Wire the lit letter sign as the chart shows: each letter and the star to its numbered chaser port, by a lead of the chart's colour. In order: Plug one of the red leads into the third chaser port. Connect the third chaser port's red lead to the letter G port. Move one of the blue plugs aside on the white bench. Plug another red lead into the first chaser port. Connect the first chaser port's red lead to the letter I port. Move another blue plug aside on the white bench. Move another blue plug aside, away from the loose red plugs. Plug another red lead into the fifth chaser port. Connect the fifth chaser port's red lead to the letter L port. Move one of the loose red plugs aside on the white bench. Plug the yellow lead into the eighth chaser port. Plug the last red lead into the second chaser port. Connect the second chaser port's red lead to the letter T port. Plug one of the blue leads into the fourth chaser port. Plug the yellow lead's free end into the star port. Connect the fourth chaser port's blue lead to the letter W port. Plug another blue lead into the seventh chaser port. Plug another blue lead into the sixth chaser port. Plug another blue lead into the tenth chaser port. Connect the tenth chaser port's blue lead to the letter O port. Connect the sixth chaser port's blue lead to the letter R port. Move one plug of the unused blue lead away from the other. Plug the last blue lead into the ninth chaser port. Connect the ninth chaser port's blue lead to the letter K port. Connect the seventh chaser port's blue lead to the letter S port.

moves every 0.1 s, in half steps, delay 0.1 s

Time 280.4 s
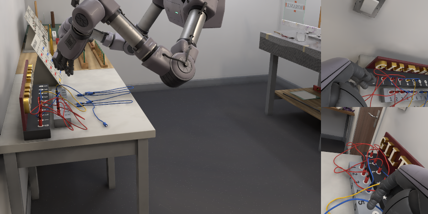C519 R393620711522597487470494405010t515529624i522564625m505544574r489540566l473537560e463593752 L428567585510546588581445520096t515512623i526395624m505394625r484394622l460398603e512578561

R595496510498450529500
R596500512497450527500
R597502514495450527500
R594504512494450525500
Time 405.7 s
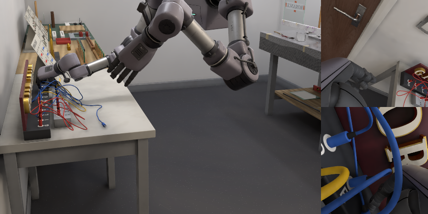C519 R352645736467580550407480471008t511527625i521558626m505543574r489540566l473538560e466595744 L473567549479546586570445546096t515512623i526395624m505394625r484394622l460398603e560578554

R498512507t505515497i499489496
Rt505515496m500500497r500500497l500500498
Ri499491496m500500497r500500497l500500498
Rm500500497l500500498
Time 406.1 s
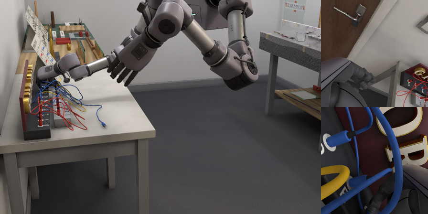C519 R351645736467580550407479471003t511530624i521553625m505543571r489540563l473538557e466595744 L473567549479546586570445546096t515512623i526395624m505394625r484394622l460398603e560578554

Rm500500497r500500497l500500498
R501510508
R502506510m500500497r500501497l500501498
R500502513
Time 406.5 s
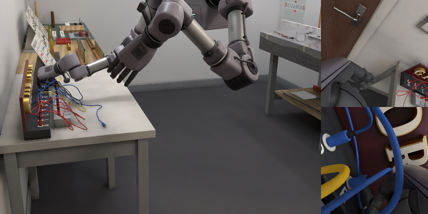C519 R351645736466580550407479471003t511530624i521552624m505543567r489540559l473538554e466595744 L473567549479546586570445546096t515512623i526395624m505394625r484394622l460398603e560578554

R501500519m500500497r500501498l500501498
R499498522
R499498522t504512497m500501498r500501499l500501498
R497500520r500502499
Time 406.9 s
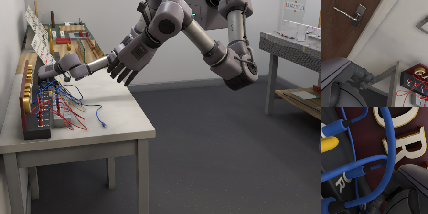C519 R351645739466580550407479471002t511531624i521553624m505543564r488541556l473539552e466594746 L473567549479546586570445546096t515512623i526395624m505394625r484394622l460398603e560578554

R499504515t503510498i499490496m500501499l500501499
R500508513
hold
hold
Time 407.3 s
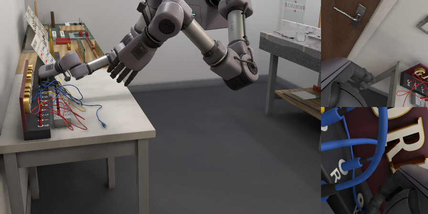C519 R350645743466580550407479470001t511533624i521553625m505545562r488543555l472540551e465593748 L473567549479546586570445546096t515512623i526395624m505394625r484394622l460398603e560578554

hold
Rt502506498i499493497
R501504502t501502499i500498499
R503502501500506500500t500499500i500501500
R504500499500514500500
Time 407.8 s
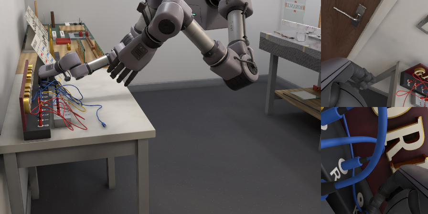C519 R350645743466580550407479471001t511533623i521554625m505545562r488543555l472540551e465593748 L473567549479546586570445546096t515512623i526395624m505394625r484394622l460398603e560578554

R505498496500518500500t501499500
R502498495500516500500t501499500i500501500
R501500497500510500500t500497500i500503500
Rt502494500i501508500m500499503r500499503l500499502
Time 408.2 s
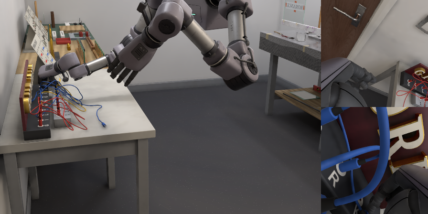C519 R351645743471580553404479481004t511531624i521555625m505545562r488543555l472540551e464594745 L473567549479546586570445546096t515512623i526395624m505394625r484394622l460398603e560578554

Rt503496500m500499506r500497506l500499504
Rt503498501m500500507r500497507l500499505
R499498498500502500500t501501501i500502501m500500506r500499506l500499505
R501496497500512500500t501502501m500500505r500500504l500499504
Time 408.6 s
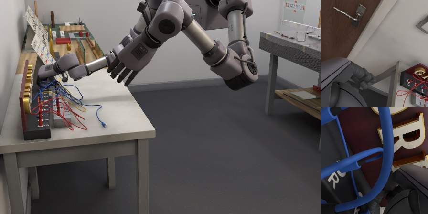C519 R352645743472580553404479482011t514527624i522563625m505544567r488541560l473539554e464594744 L473567549479546586570445546096t515512623i526395624m505394625r484394622l460398603e560578554

R500496496500522500500t501502500m500500504r500500503l500499503
R500500496500524500500
R500504496502520499500
R501508497l500500501
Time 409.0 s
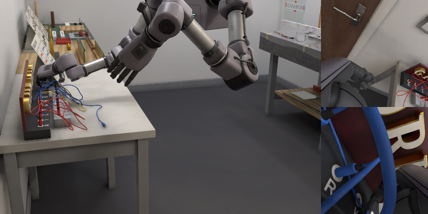C519 R352644742479580556402479494010t515529625i522564626m505544574r489540566l473538559e462595740 L473567549479546586570445546096t515512623i526395624m505394625r484394622l460398603e560578554

R499510498500504500500
hold
Ri500501500
hold
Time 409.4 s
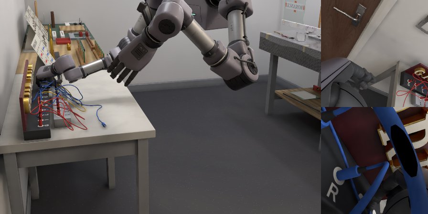C519 R352645742482580557402479499010t514529624i522563626m505544574r489540566l473538560e461596737 L473567549479546586570445546096t515512623i526395624m505394625r484394622l460398603e560578554

hold
R501506502t501503500i500496500
Rt501505500i500495500
Ri500494500
Rt501500500i499493500
Ri499492499
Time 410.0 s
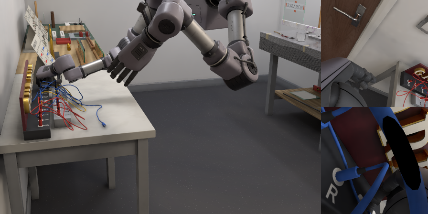C519 R351645742482580557402478499007t514530625i522561627m505544574r489540566l473538560e461596736 L473567549479546586570445546096t515512623i526395624m505394625r484394622l460398603e560578554

Ri499490499
Rt501504499i499492498
Rt501509498i499490496m500500499r500500499l500500499
Rt502512497i499488494m500500497r500500497l500500497
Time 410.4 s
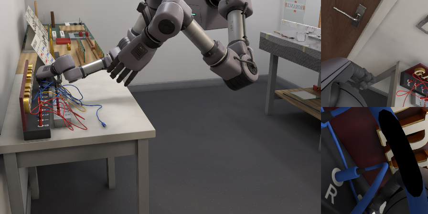C519 R351645742481580557402478499004t514530624i521554627m505544574r489540566l473538560e461596737 L473567549479546586570445546096t515512623i526395624m505394625r484394622l460398603e560578554

Rt502514497i499490495
Rt503515496m500500497r500500497l500500498
Ri499491496m500500497r500500497l500500498
Rt503513496m500500497l500500498
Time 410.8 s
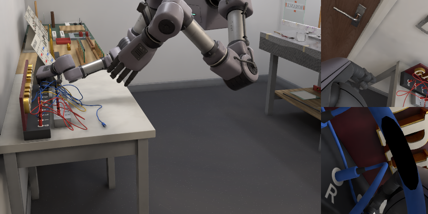C519 R351645742482580557402478499003t514531625i521553626m505544570r489540562l473538557e461596737 L473567549479546586570445546096t515512623i526395624m505394625r484394622l460398603e560578554

Rm500500497r500500497l500500498
hold
Rm500500497r500501497l500501498
hold
R505506502m500500497r500501498l500501498
R505498502
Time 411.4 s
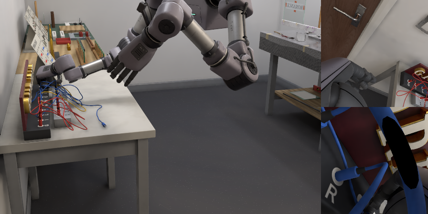C519 R351645742481580557402478499003t514531624i521553626m505544565r488541557l473539553e461596737 L473567549479546586570445546096t515512623i526395624m505394625r484394622l460398603e560578554

R507490502
R507480502t502510497i499491496m500501499r500501499l500501499
R508474504t502506499i500495498
R508472504t502505499i500496498m500500501r500500501
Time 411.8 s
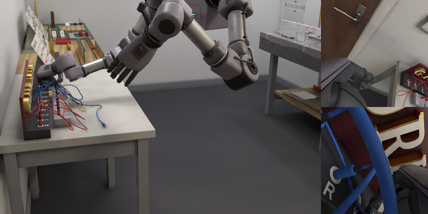C519 R353643742482580557402479499002t514532624i521554626m505544563r488542556l472539552e462596739 L473567549479546586570445546096t515512623i526395624m505394625r484394622l460398603e560578554

R507478502m500499503r500500502l500500501
R504488500r500499503l500499502
Rm500500502
hold
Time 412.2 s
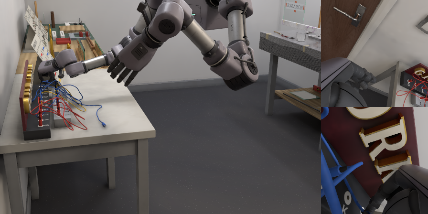C519 R354639742482580557402479499003t515532624i521555625m505544565r488542558l472540552e463595742 L473567549479546586570445546096t515512623i526395624m505394625r484394622l460398603e560578554

hold
hold
hold
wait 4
R501496502492504503500
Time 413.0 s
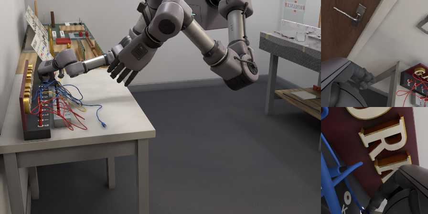C519 R354639742482580557402479499003t515532624i521555625m505544566r488541559l473539553e463595742 L473567549479546586570445546096t515512623i526395624m505394625r484394622l460398603e560578554

R501494502482506509500t500505499i500496499m500500501r500500501l500500501
R501490504473510512500
R501490504465514515500t500504499m500500501
R499488503456518518500t501504499
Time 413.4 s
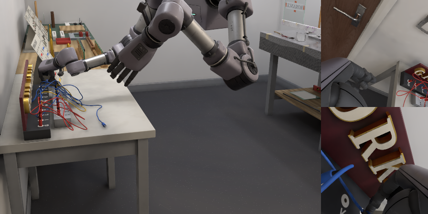C519 R354638743480585549404474506003t514532624i521555626m505544567r488541560l473539554e464594745 L473567549479546586570445546096t515512623i526395624m505394625r484394622l460398603e560578554

R501492502450520521500
R501494504446522520500
R500496504445522518500
R499498503442522517500
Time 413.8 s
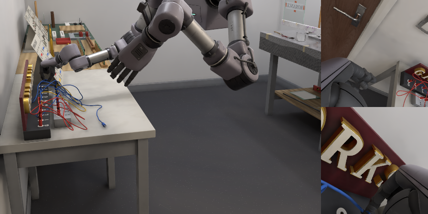C519 R354636742472594520410467530003t514532624i521555626m505544567r488541560l473539554e466590754 L473567549479546586570445546096t515512623i526395624m505394625r484394622l460398603e560578554

R498500501442524517500
R499502503442526515500
R496504501443526514500
R496506501445524512500
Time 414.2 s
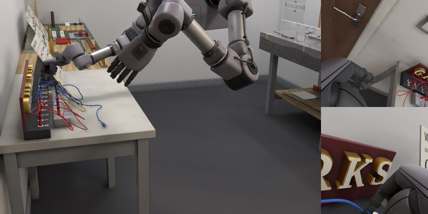C519 R353636741462591487422475557003t514532624i521555626m505544567r488541560l473539554e468585761 L473567549479546586570445546096t515512623i526395624m505394625r484394622l460398603e560578554

R496510500444524510500
R496510500448524509500
R495510498453522506500
R494512496462518506500
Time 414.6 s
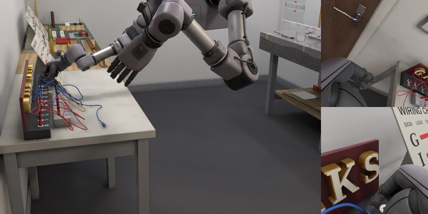C519 R352637740452580464433493574003t514532624i521555626m505544567r488541560l473539554e469584763 L473567549479546586570445546096t515512623i526395624m505394625r484394622l460398603e560578554

R492512496467516504500
R490514497474512503500
R490512495480508503500
R494508496490506502500
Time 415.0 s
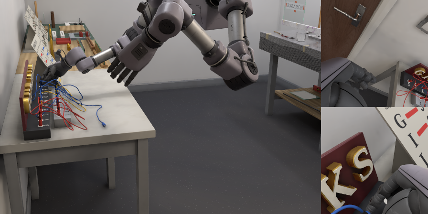C519 R350639739443565450444513581003t514532624i521555626m505544567r488541560l473539554e469586761 L473567549479546586570445546096t515512623i526395624m505394625r484394622l460398603e560578554

hold
hold
hold
hold
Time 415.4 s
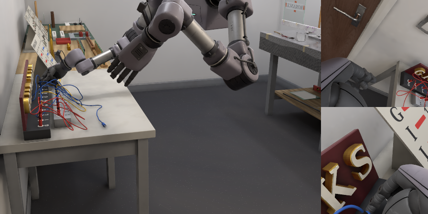C519 R349640738441562448446517582003t514532624i521555626m505544567r488541560l473539554e468587760 L473567549479546586570445546096t515512623i526395624m505394625r484394622l460398603e560578554

hold
R499506503489498506500
R499510503480498509500t501505499i499494498
R503512503485498506500t501506499
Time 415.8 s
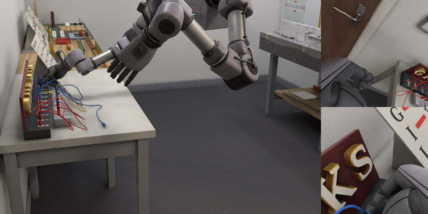C519 R349640738441562448445517582003t514532624i521555626m505544567r488541560l473539554e468587760 L473567549479546586570445546096t515512623i526395624m505394625r484394622l460398603e560578554

R503510501m500500499r500500499
R500508500t502506498
R500508500l500500499
R500508500
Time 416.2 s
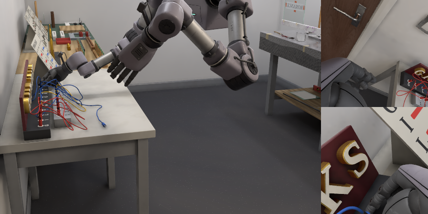C519 R349642738439555442444522580002t514532624i521555626m505544567r488541559l473539554e469588759 L473567549479546586570445546096t515512623i526395624m505394625r484394622l460398603e560578554

R502508499
R504510500t502507499
R504512500t501508498i499493497m500500499r500501499
R503510501500500500500t501509498i499492497m500500498r500501498l500501499
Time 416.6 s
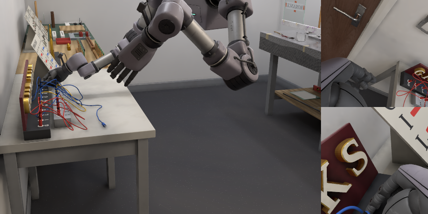C519 R349644738439555442444522580002t514532624i521555626m505544566r488541559l473539553e469588758 L473567549479546586570445546096t515512623i526395624m505394625r484394622l460398603e560578554

Rt501511497i499490496m500501497l500501498
Rt501512496i499490496r500501498
Rt501513496i499488496
Rt501510497i499491497
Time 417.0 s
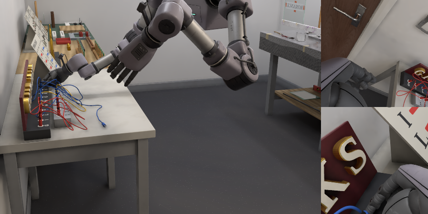C519 R349645739439554442443522580002t515532624i521554625m505545564r488542557l472540552e469588758 L473567549479546586570445546096t515512623i526395624m505394625r484394622l460398603e560578554

Rt501503500i500497499r500500501
R502502499t500499500i500500499r500499501
Rt500499500i500501500
R500502500t500499500i500501500
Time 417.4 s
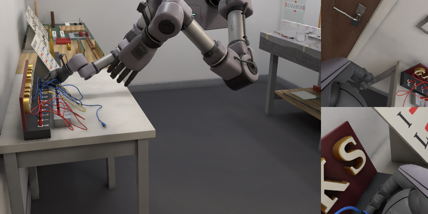C519 R349645739439554442443522580003t514532624i521555626m505545563r488543557l472540551e469589758 L473567549479546586570445546096t515512623i526395624m505394625r484394622l460398603e560578554

Rt500499500i500501500
Rt500499500i500501500
Rt500499500
R500498500
R500494500i500502500m500499503r500499502l500499502
